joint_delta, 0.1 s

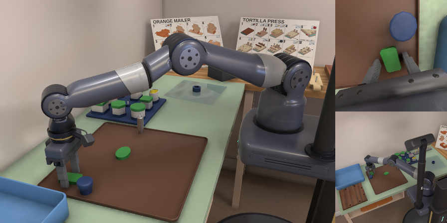R joints -39 79 20 0 80 30, 585 431 18, -1 0 -100, -16 99 0, 54. Torso joints 527. Base. Camera 112 972 537, 30 -85 -44, -94 -33 0

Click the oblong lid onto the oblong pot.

R499496508497493501468 B500500500
